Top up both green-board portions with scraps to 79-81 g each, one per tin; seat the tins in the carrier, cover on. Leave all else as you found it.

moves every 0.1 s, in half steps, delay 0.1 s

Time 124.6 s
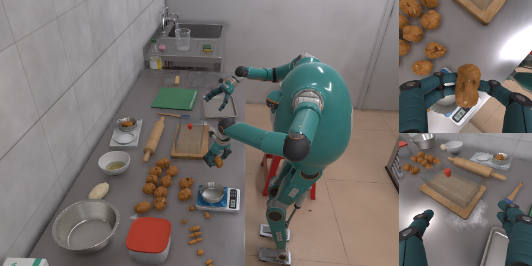C534 R519728666433562458448500585119t500431646i512568647m488568647e616714730 L514731537482595524581501559024t500523629i512482630m488482631e579661474

L494510449503464503500e538512487
L494516446501464501500e538524487
L494528443501464501500
L491532449501466501500
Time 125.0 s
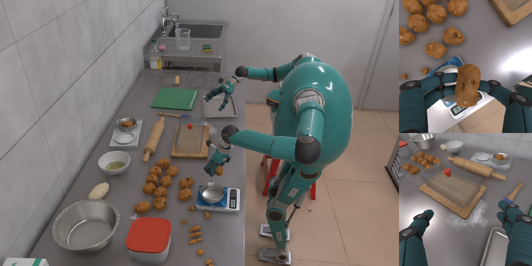C534 R519729666433562458448501585119t500431646i512568647m488568647e617714730 L513735525474595520562501578024t500523629i512482630m488482631e587665471

L490530456503468503500
L493526468501476501500
L496518482499484501500
L497508492499492501500
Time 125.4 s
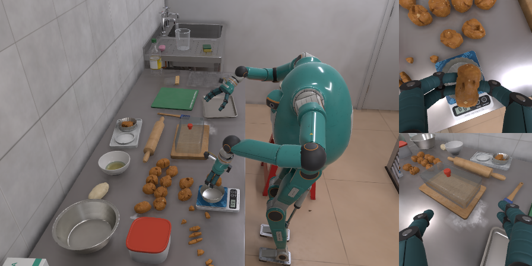C534 R519728666433562459448500585119t500431646i512568647m488568647e616714730 L511740518470594515546500589024t500523629i512482630m488482631e590669470

hold
L500500500
hold
L500502500
L500516500
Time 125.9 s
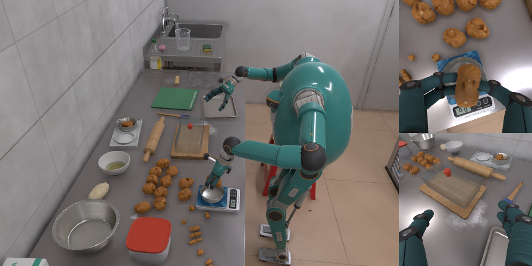C534 R519728666433562459448500585119t500431646i512568647m488568647e616714730 L511740517469594515545501589024t500523629i512482630m488482631e590669470

L499530499501498499500
L497536497
L499536499500500500500
L500530500
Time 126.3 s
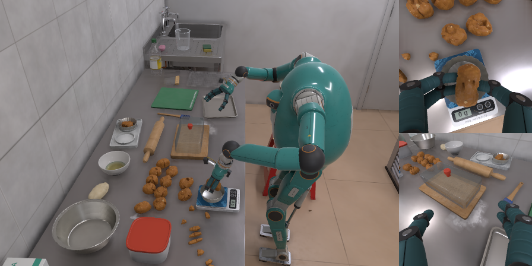C534 R519728666433562459448500585119t500431646i512568647m488568647e616714730 L510747517470594515545500589024t500523629i512482630m488482631e589672470

L500524500i500501500
L500514500t500502500i500498500m500498500
Lt500506500i500492500m500492500e497496500
Lt500509500i500488500m500488500
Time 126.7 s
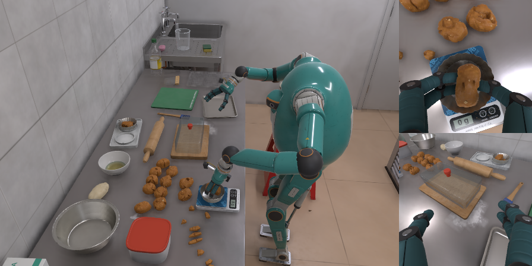C534 R519728666433562459448500585119t500431646i512568647m488568647e616714730 L510751517469594515545500589025t500524629i512481630m488481631e589674470

Lt500508500i500489500m500488500
hold
L500498500t500502500m500497500
L500482500
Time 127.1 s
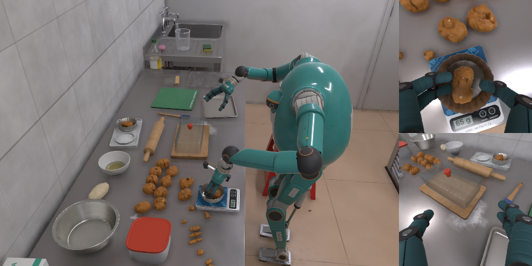C534 R519728666433562459448500585119t500431646i512568647m488568647e616714730 L510751517470594515545500589046t500532629i512470631m488469631e589674470

L501462499
L510448496
L515442493
L517452491
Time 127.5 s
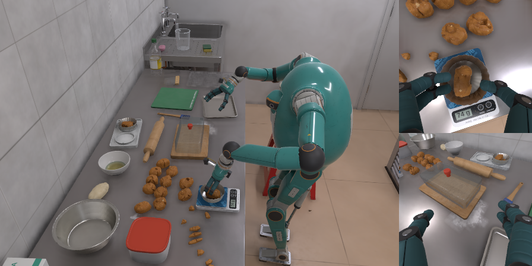C534 R518728666433562458448500585119t500431646i512568647m488568647e616714730 L511742516469594515545500589046t500532629i512469631m488469631e592668469

L513464493
L506480497
hold
hold
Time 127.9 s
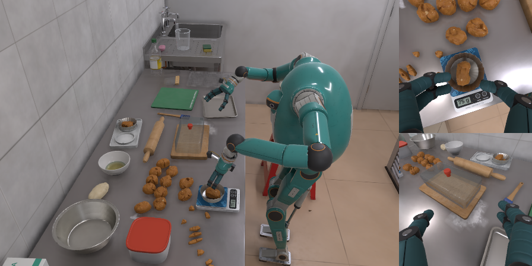C534 R519728666433562459448500585119t500431646i512568647m488568647e616714730 L514736515470594515545500589046t500532629i512469631m488469631e595669469

L497500486500492500500t500497500i500504500m500504500
L494498469500484497500i500505500m500505500
L490496453500476497500t500496500i500505500m500505500
L487494442499470496500i500501500m500501500
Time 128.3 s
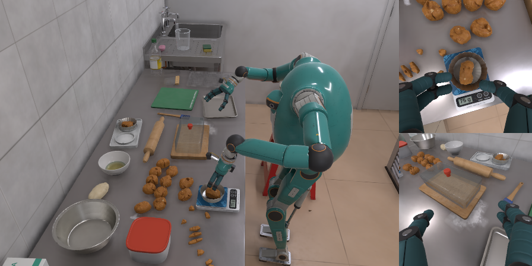C534 R519728666433562459448500585119t500431646i512568647m488568647e616714730 L513735511470594513538499593041t500530629i512472631m488472631e596669468

L487494434499466496500t500495499i500501499m500502499
L485494432499464496500t500500499i500501500m500501500
L484494431499464496500t500498499i500503499m500503499
L484492431499464496500t500500501i500501501m500501501
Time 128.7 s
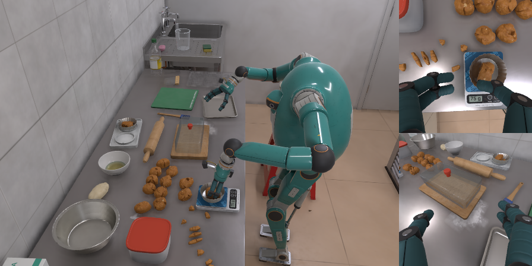C534 R519728666433562459448500585119t500431646i512568647m488568647e616714730 L510734496470595505512499599036t500527629i512474630m488474630e597669468

L485494432499464496500t500499500i500501500m500501500
L485494432499466496500t500501501i500500501
L485494432500466494500t500500501
L484494431500464494500
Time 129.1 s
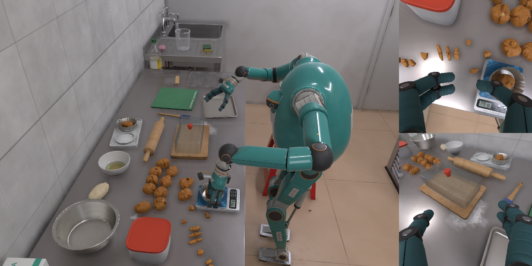C534 R519728666433562459448500585119t500431646i512568647m488568647e616714730 L506733481474596497485499599035t500527629i512475631m488475631e594667469

L485494432500464494500t500499500
L485498432501464496500
L485508438501464496500m500499500
L487518442501464496500
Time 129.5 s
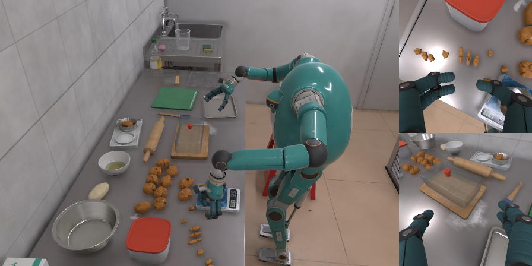C534 R519728666433562459448500585119t500431646i512568647m488568647e616714730 L503732465479597492459499591034t500526630i512475631m488475630e588664471

L487528448501466496500
L490540453500466497500
L490548459500466497500
L493550465501468496500
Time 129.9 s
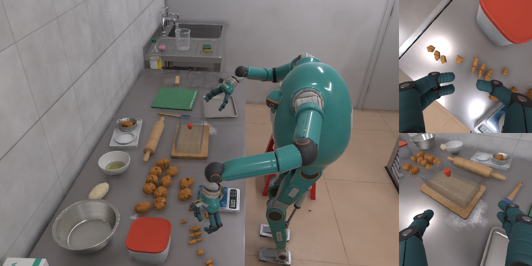C534 R519728666433562459448500585119t500431646i512568647m488568647e616714730 L501739454485598488436500577034t500526629i512475631m488475631e581669472

L493540476501476499500
L496528484500484500500
L497514492
hold
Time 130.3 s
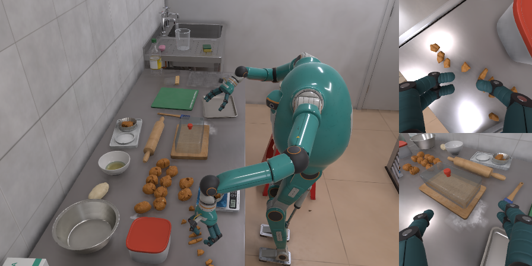C534 R518728666433562459448500585119t500431646i512568647m488568647e616714730 L499747449488598487424500565034t500526629i512475631m488475631e578676474

hold
hold
L497518497500506500500
L494540494500512500500
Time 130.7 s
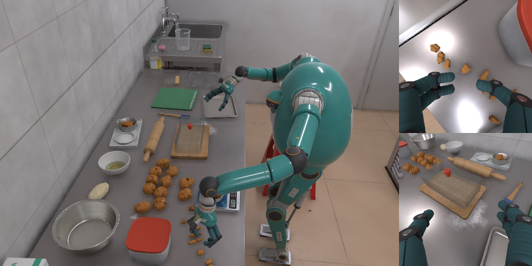C534 R519728666433562459448500585119t500431646i512568647m488568647e616714730 L499748449488598487425500567034t500526629i512475631m488475631e577677474

L491558494500514500500
L490562493500514500500
L494552497500510500500
L499538499
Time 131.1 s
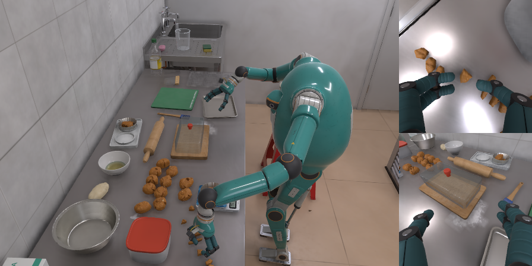C534 R518728666433562459448500585119t500431646i512568647m488568647e616714730 L497761448488599488432500573034t500526629i512475631m488475631e574686477

L500526500
L500520500
L500512500
Lm500500501
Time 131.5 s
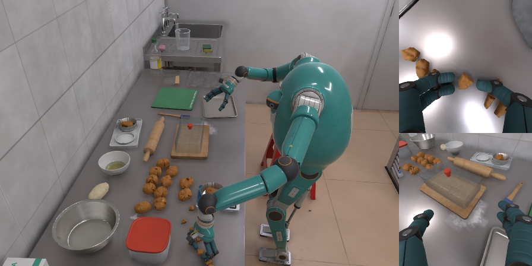C534 R519728666433562459448500585119t500431646i512568647m488568647e616714730 L497765448487598488432500574034t500526629i512475631m488475629e573688478

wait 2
L500502500t500498500i500502500m500502502
L500498500t500498499i500502499m500500501
Lt500496498i500504498m500502500
Lt500494498i500505498m500504499
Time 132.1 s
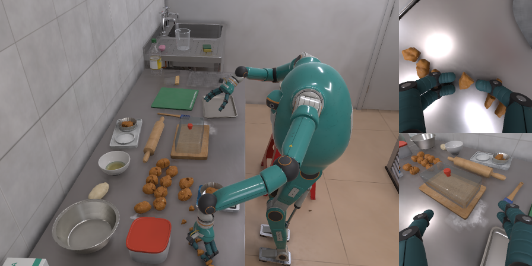C534 R519728666433562459448500585119t500431646i512568647m488568647e616714730 L498765448488598488432500574031t500524629i512477630m488476630e573688478

hold
Li500503499
Lt500497500i500503500m500503500
Lt500503501i500499501m500499501
Lt500501501i500501501m500501501
Lt500500501i500500501m500502501
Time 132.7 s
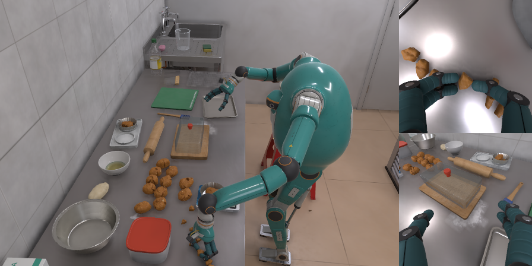C534 R519728666433562459448500585119t500431646i512568647m488568647e616714730 L497765448487598488432500574022t500520629i512481630m488481630e574688478

Lt500499500m500501500
Lt500496499i500502499m500503499
Lt500495498i500505498m500504498
Lt500497499i500503499m500502499
Lt500502501i500499501m500499501
Lt500501501i500499501m500500501
Lt500498500i500501500m500502500
Lt500495498i500504499m500504499
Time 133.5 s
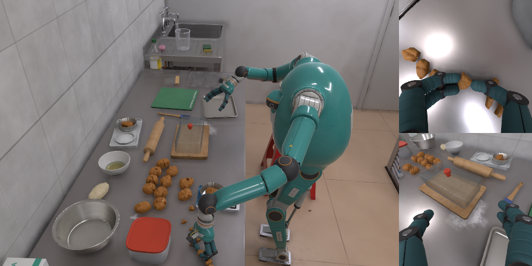C534 R519728666433562459448500585119t500431646i512568647m488568647e616714730 L498765448487598488432500574017t500517628i512483630m488483630e574688478

Lm500504499
Lt500496499i500504499m500504499
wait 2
Lt500498500i500502500m500503500
L500498500t500498500i500502500
L500490500t500497500i500502500
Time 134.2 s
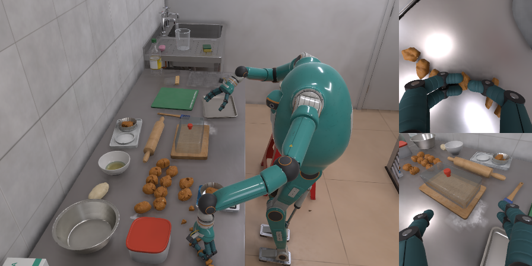C534 R519728666433562459448500585119t500431646i512568647m488568647e616714730 L497765448487598488432500574006t500512627i512488629m488488629e574688478

L500478500t500498500i500502500
L500462500m500501500
L500450500t500500501i500501501
L500448500i500500501m500500501
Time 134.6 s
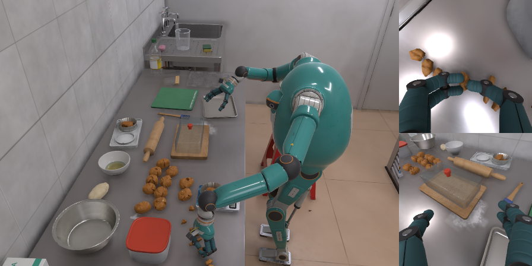C534 R519728666433562459448500585119t500431646i512568647m488568647e616714730 L497758447487598488432500574004t500510628i512490629m488490629e575683476

L500458500t500501501
L500476500
hold
hold
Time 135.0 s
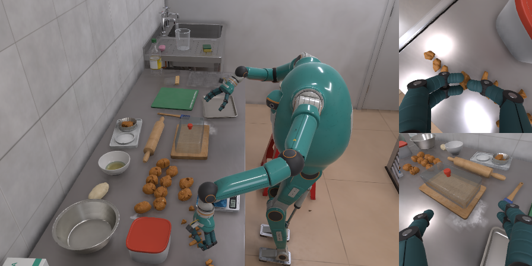C534 R519728666433562459448500585119t500431646i512568647m488568647e616714730 L497751448487598488432500574005t500511629i512489630m488489630e575679475

hold
L500480500
L500460503500502500500
L501450507500506503500
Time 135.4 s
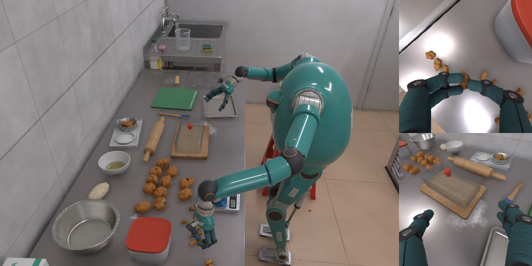C534 R518728666433562459448500585119t500431646i512568647m488568647e616714730 L497746448487598488433500574005t500511629i512489630m488489630e576676475

L506454514497512506500
L507458524496522510500e541452484
Re500502500 L509462534496528513500e548460485
L509466540496530516500e551472488
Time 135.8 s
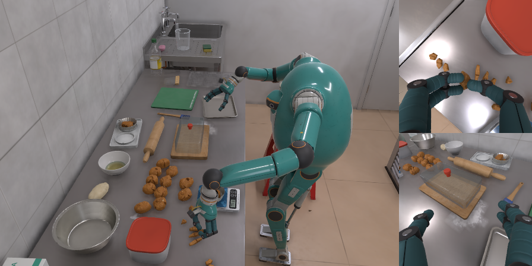C534 R519728666433562459448500585119t500431646i512568647m488568647e616715730 L499737453478597488445498583005t500511629i512489630m488489630e584667472

L509468540496532516500e552488487
L512476542494532514500
L510480544494530514500
L512492548496530513500
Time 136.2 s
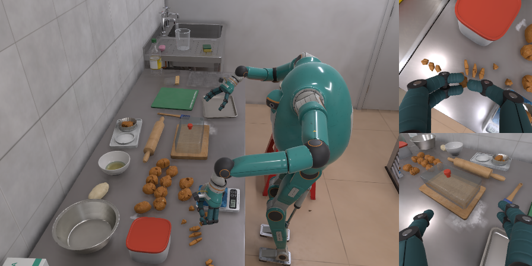C534 R519728666433562459448500585119t500431646i512568647m488568647e616714730 L500731463465593491466497594005t500511629i512489630m488489630e595666469

L509494551496530516500t500503501i500497501m500497501
L512498554494530514500
L513500555494532514500t500503501
L512502556494532514500m500499500
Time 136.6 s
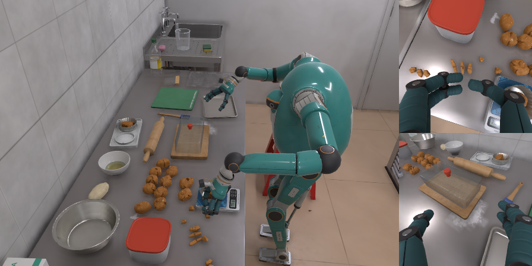C534 R519728666433562459448500585119t500431646i512568647m488568647e616714730 L503730475454588497490498599010t500514629i512487631m488487631e604671467

L510502558496530513500
L512500573499520501500
L514500592500512489500
L515504602500508483500
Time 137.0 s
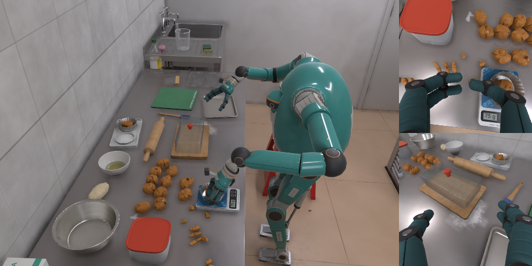C534 R519728666433562459448500585119t500431646i512568647m488568647e616714730 L505731491452588503506500600010t500514630i512487631m488487631e605671467

L516510600498506482500
L515520590500506483500
L513526580500506486500e435446518
L510524561501504490500e444448520
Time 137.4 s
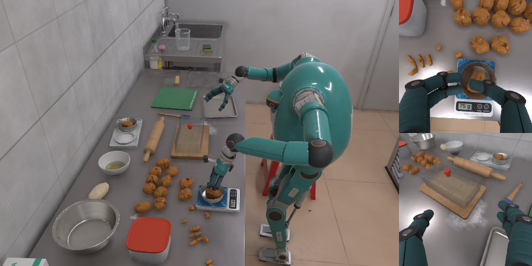C534 R519728666433562459448500585119t500431646i512568647m488568647e616714730 L509735511463593503511501599011t500514630i512487631m488487631e591661470

L506520540501502493500
L504510518
L501502504
hold
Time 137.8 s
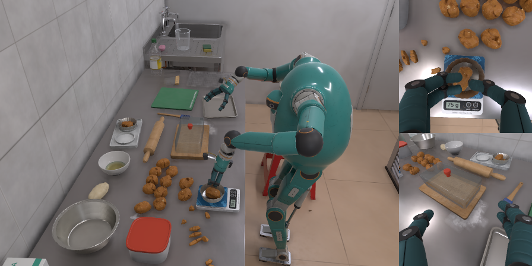C534 R518728666433562459448500585119t500431646i512568647m488568647e616715730 L510737517466594504512500599011t500514630i512487631m488487631e586656472

hold
L496516499
L493532499
L491538497
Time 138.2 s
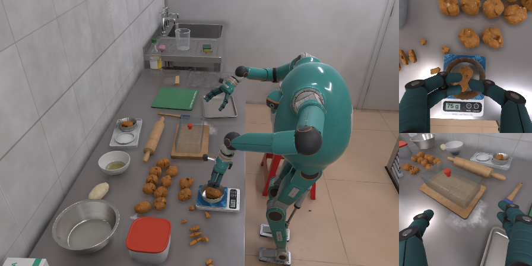C534 R519728666433562459448500585119t500431646i512568647m488568647e616715730 L509741516466594504512500599011t500514630i512487631m488487631e583652474

L493536496e440416556
L496528496e450444549
L500526500t500504500i500496500m500496500e462474533
L500514500t500507500i500493500m500493500e479490516
